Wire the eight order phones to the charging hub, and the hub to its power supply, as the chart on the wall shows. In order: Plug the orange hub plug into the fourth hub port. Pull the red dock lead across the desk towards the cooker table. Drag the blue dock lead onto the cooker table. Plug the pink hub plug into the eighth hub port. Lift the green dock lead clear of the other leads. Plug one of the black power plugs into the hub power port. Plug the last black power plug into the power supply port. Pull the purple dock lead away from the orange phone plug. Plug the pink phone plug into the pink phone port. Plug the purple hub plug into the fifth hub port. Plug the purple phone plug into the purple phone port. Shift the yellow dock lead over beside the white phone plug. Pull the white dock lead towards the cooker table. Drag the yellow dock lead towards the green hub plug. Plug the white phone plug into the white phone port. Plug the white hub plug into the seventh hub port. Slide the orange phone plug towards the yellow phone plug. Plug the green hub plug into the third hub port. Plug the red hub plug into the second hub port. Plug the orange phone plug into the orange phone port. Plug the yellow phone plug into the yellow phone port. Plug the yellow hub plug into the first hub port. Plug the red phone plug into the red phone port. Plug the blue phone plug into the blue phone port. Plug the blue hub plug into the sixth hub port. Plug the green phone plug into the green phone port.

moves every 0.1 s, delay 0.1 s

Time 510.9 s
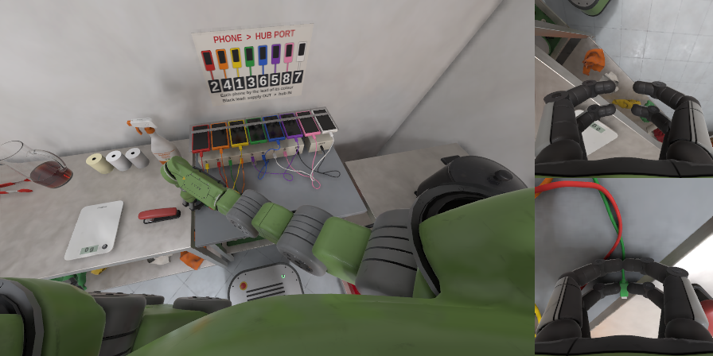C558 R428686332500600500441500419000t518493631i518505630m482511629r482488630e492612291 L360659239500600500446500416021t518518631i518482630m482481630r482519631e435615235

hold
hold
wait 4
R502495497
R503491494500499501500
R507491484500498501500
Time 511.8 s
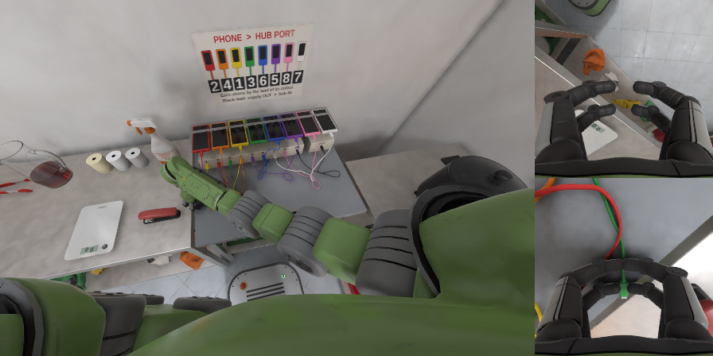C558 R428685332500600500441500419000t518493631i518505630m482511629r482488630e492612291 L360659239500600500446500416021t518518631i518482630m482481630r482519631e435615235

R512494472500497500500
R515496464500496500500
R518495463500497500500
R524494466500503499500r500534470
R528492469500510499500
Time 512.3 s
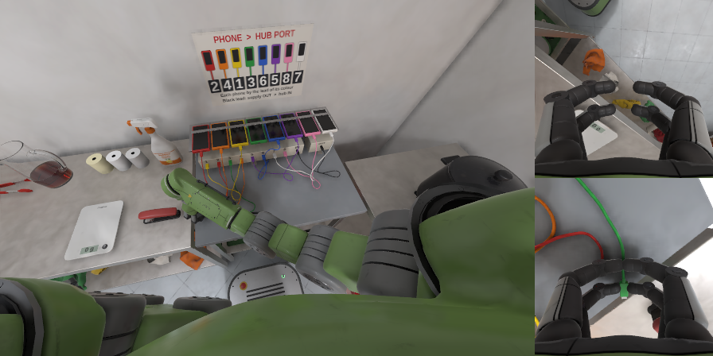C558 R435682316499600500445500417000t518494631i518505630m482511629r482488630e502624281 L360659239500600500446500416021t518518631i518482630m482481630r482519631e435615235

R529492474499513499500m500467471
R527492480499513499500
R517495489499508499500
R507498496i500467467
R501499499500501499500
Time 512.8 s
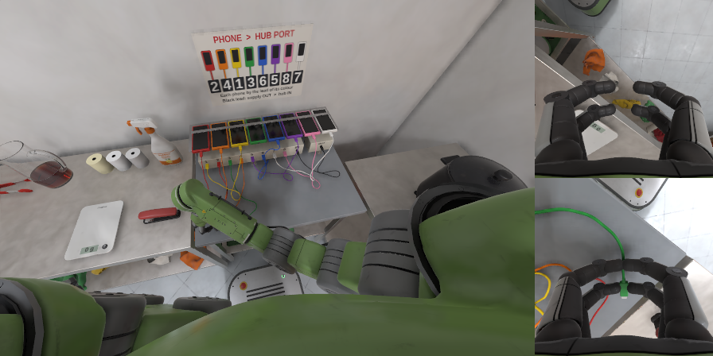C558 R447678306499600500431499428000t518494631i518505630m482512629r482488630e514632272 L359659239500600500446500416021t518518631i518482630m482481630r482519631e434615235

hold
R501499500t500524478
hold
hold
hold
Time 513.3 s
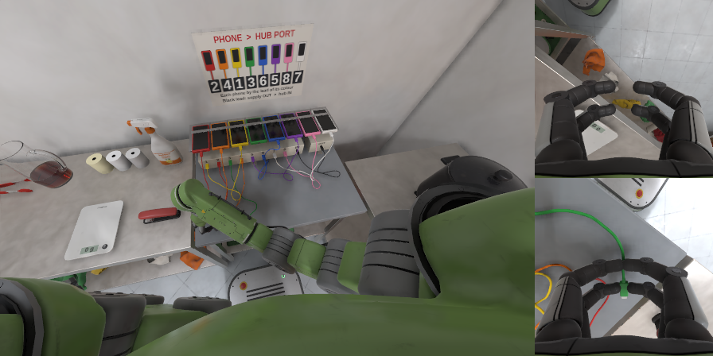C558 R447678306500600500430500428000t518494631i518505630m482512629r482488630e514631272 L360659239500600500446500416021t518518631i518482630m482481630r482519631e435615235

hold
R516494503500504500500
R532487508500509500500
R543483511500511500500
R547482512500512500500
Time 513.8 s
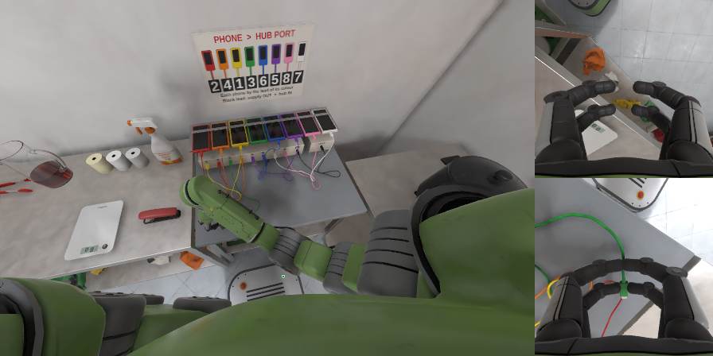C558 R456675309500600500425500434000t518494631i518505630m482512629r482488630e519632271 L360660239500600500446500416021t518518631i518482630m482481630r482519631e435615235

R547482513500513500500
R545481516500513499500
R543481520500512499500
R541481524500512499500
R539481529500511499500
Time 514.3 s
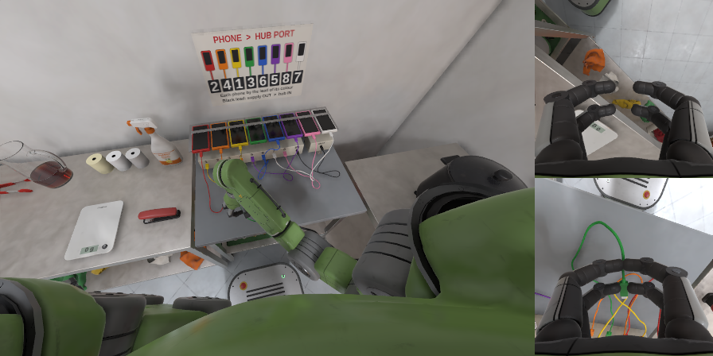C558 R479665318498600500412499453000t518494631i518505630m482512629r482488630e532630269 L359659239500600500446500416021t518518631i518482630m482481630r482519631e434615235

R536481533500510499500
R533481536500510499500
R531482537500509499500
R525484539500508499500
R518487541500507499500
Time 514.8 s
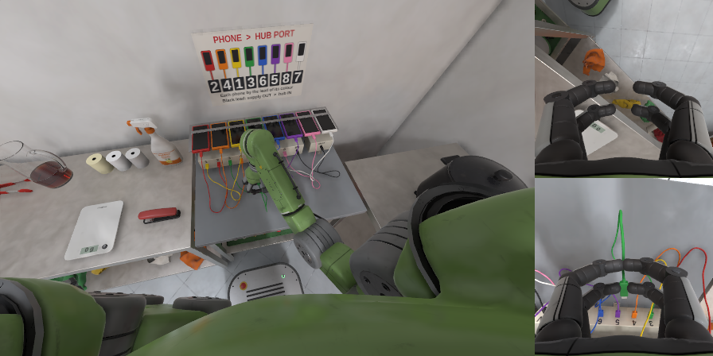C558 R496655336499600499405499470000t518494631i518505630m482512629r482488630e535621275 L359659239500600500446500416021t518518631i518482630m482481630r482519631e434615235

R510490542501506499500
R504493541501504500500
R499496541501503500500
R496498541501502500500
R495501537
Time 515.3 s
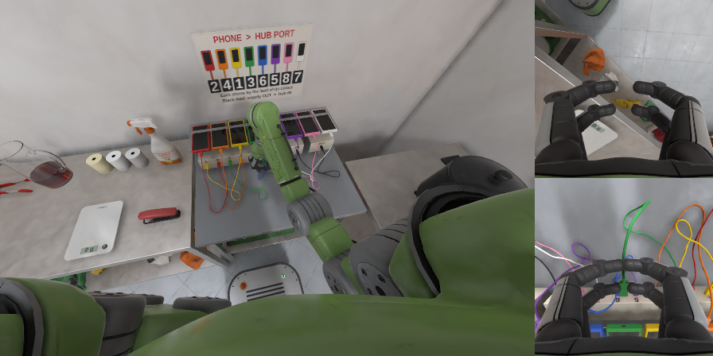C558 R499651359500600499402500478000t518494631i518505630m482512629r482488630e530615292 L359659239500600500446500416021t518518631i518482630m482481630r482519631e434615235

R496503533502501500500
R496505529
R496506525
R497504515
hold
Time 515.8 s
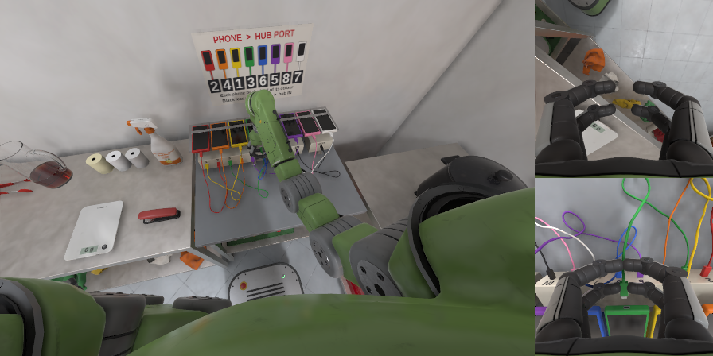C558 R496654375501600499402500480000t518494631i518505630m482512629r482488630e526613307 L359659238500600500446500416021t518518631i518482630m482481630r482519631e434615234

hold
hold
hold
hold
hold
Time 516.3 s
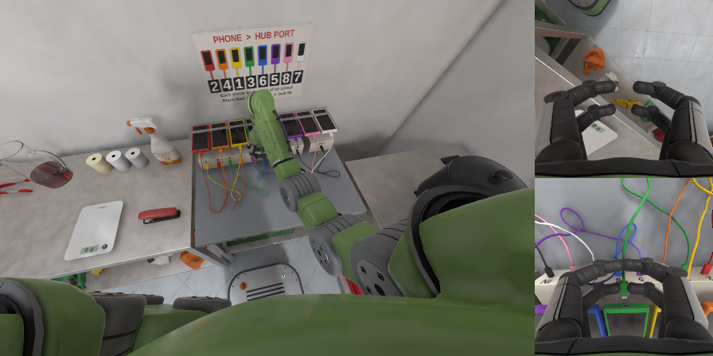C558 R496654376500600500402500479000t518494631i518505630m482512629r482488630e525613308 L359659238500600500446500416021t518518631i518482630m482481630r482519631e434615235

R500500499
R500500499
hold
hold
hold
R499499504
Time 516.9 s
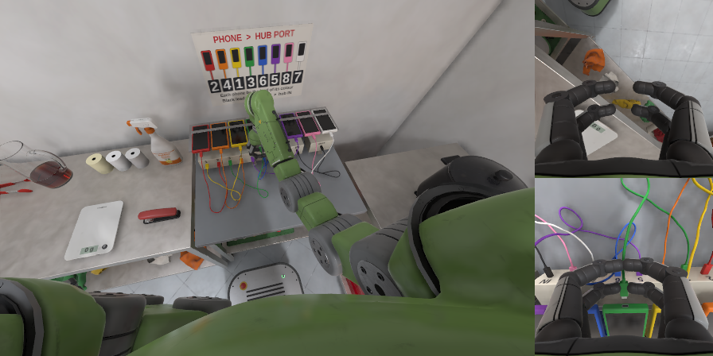C558 R496654376500600500402500479000t518494631i518505630m482512629r482488630e525614308 L359659238500600500446500416021t518518631i518482630m482481630r482519631e434615234

R498498508
R498498507
R500499505
hold
R501499500
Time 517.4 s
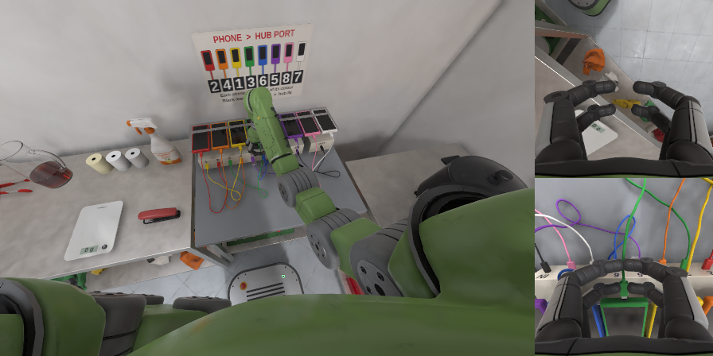C558 R495654379500600500402500479000t518494631i518505630m482512629r482488630e524612310 L359659238500600500446500416021t518518631i518482630m482481630r482519631e434615234

hold
hold
R501500501
R501500503
R501500504
R501500504
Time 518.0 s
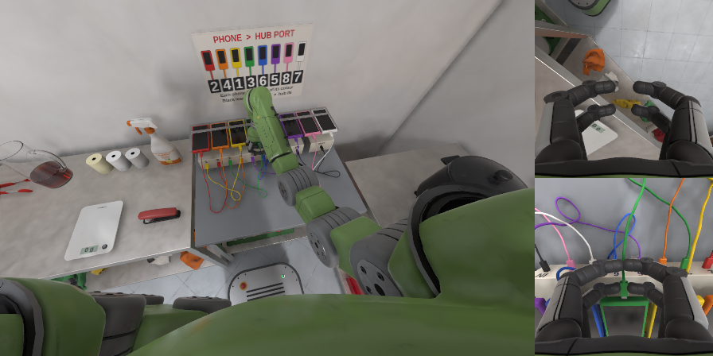C558 R494654380500600500402500479000t518494631i518505630m482512629r482488630e524611311 L359659238500600500446500416021t518518631i518482630m482481630r482519631e434615235

R501499504
hold
hold
R501499504
R501498505
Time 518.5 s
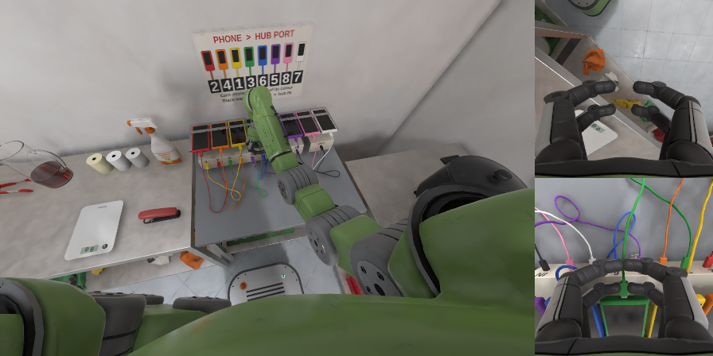C558 R494654381500600500402500480000t518494631i518505630m482512629r482488630e524611313 L359659239500600500446500416021t518518631i518482630m482481630r482519631e434615235

R501498505
hold
hold
R500498506
R500498507
R500498507
